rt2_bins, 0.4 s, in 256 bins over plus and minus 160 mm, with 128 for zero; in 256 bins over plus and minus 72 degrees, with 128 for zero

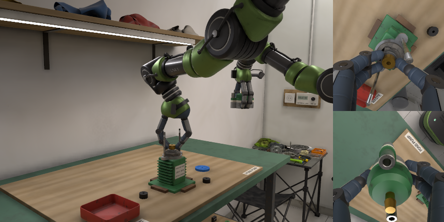R 592 -372 250, 0 0 -100, -75 66 0, 49, tips 0 -33 145, 12 34 146, -12 33 146. L 640 5 145, 7 4 -100, -87 -49 -8, 18, tips 0 19 145, 12 -16 146, -12 -16 146. Base. Camera 60 715 366, 64 -76 -12, -76 -65 0

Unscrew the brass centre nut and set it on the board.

0 128 128 128 128 128 128 187 128 128 128 128 128 128 128 128 128 129 128 128 128 128 40 207 128 129 128 128 127 128 128 127 128 128 128 128
